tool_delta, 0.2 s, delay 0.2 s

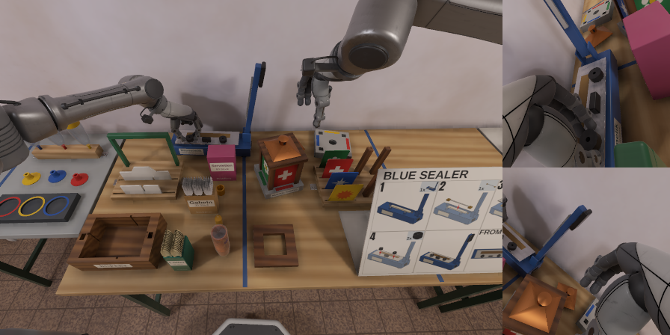R 136 330 444, 0 100 0, -15 0 99, 64, tips 12 11 134, 26 91 135, 7 91 136, -11 43 71. L -223 571 612, -1 100 0, -91 -1 -41, 25, tips 15 -31 134, 26 -72 135, 7 -71 135, -11 -46 61. Base. Head 2 50. Camera 654, 0 77 64, 100 0 0

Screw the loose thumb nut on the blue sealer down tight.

R498501501500500500501t500499500i500500500m500500500r500500499 L502499500501501429506t500503500i500497500m500497500r500502505
